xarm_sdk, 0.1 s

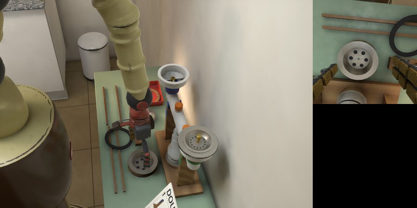R 445 8 64, 0 -1 -100, -14 99 -1, 123. Camera 351 -675 1011, 15 69 -71, 98 -19 2
arm.set_servo_cartesian([444.8, 8.4, 64.3, -179.6, -0.1, -172.1])
arm.set_gripper_position(793)

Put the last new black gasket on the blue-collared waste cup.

arm.set_servo_cartesian([430.9, 55.2, 78.0, -179.7, -0.6, -181.1])
arm.set_gripper_position(542)
